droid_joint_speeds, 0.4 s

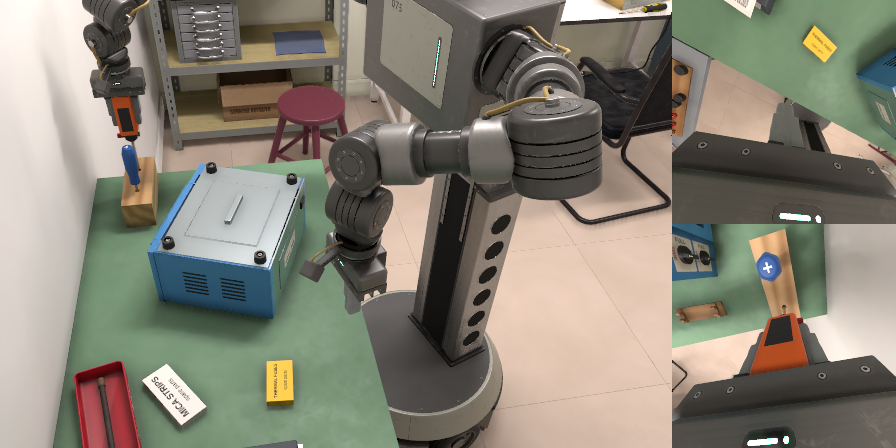R joints 103 36 -127 66 -67 22 51, 618 -431 221, 0 -1 -100, 94 -34 0, 42. L joints 118 47 -125 116 -69 10 -28, 470 351 271, 0 0 -100, -5 -100 0, 0. Torso joints 835. Base. Camera 838 907 1040, -38 -64 -67, -87 50 2

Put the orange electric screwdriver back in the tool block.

[-0.10, -0.01, 0.01, -0.06, 0.07, -0.01, -0.04, 0.71, 0.00, 0.00, 0.00, -0.01, 0.00, 0.00, -0.01, 1.00, 0.000, 0.000, 0.000, 0.000]
